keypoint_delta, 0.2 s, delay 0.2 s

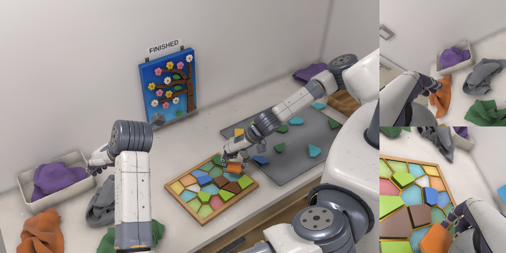R 120 960 935, 0 100 -1, -99 0 15, 30, tips 15 16 124, 15 77 125, 7 45 63, -10 43 56, -22 42 51. L -213 670 626, 0 100 0, 79 0 -61, 96, tips 15 12 123, 21 -106 124, 4 -106 125, -12 -107 122, -28 -104 102. Base. Camera 1028, -3 63 77, 100 5 0

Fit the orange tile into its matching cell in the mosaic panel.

R430499492485501512516501486t501512498i501488498m500500501r500500500l500500500 L500500500500500500500500500 B500500500
